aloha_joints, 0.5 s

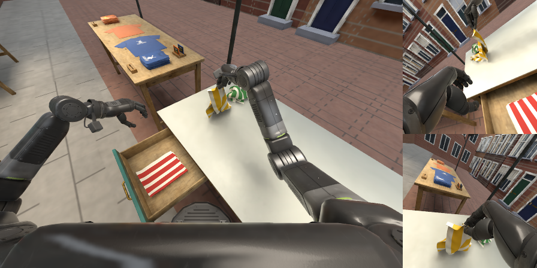R joints 45 12 -25 99 18 -75 28, 607 -82 1082, 33 24 -91, 93 9 36, 0, tips 14 37 125, 21 51 126, 4 51 127, -13 47 121, -28 49 109. L joints 19 59 -13 112 81 -58 -19, 452 270 1013, 19 -19 -96, -69 67 -26, 46, tips 15 -16 124, 21 -77 125, 4 -77 125, -13 -78 122, -28 -80 109. Torso joints 365. Base. Head 0 54. Camera 67 2 1447, 58 0 -81, 0 -100 0
[0.339, 1.033, -0.232, 1.958, 1.420, -1.009, -0.340, 0.48, 0.015, -0.016, 0.124, 0.021, -0.077, 0.125, 0.004, -0.077, 0.125, -0.013, -0.078, 0.122, -0.028, -0.080, 0.109, 0.782, 0.212, -0.433, 1.720, 0.322, -1.307, 0.484, 0.00, 0.014, 0.037, 0.125, 0.021, 0.051, 0.126, 0.004, 0.051, 0.127, -0.013, 0.047, 0.121, -0.028, 0.049, 0.109, 0.365, 0.000, 0.000, 0.000, 0.001, 0.942]

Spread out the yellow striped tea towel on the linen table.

[0.343, 1.034, -0.232, 1.960, 1.420, -1.012, -0.337, 0.48, 0.015, -0.017, 0.124, 0.021, -0.077, 0.125, 0.004, -0.077, 0.125, -0.013, -0.078, 0.122, -0.028, -0.080, 0.109, 0.799, 0.226, -0.428, 1.921, 0.205, -1.407, 0.869, 0.00, 0.016, 0.057, 0.118, 0.020, 0.040, 0.122, 0.005, 0.043, 0.123, -0.013, 0.047, 0.121, -0.028, 0.049, 0.109, 0.364, 0.000, 0.000, 0.000, -0.001, 0.941]
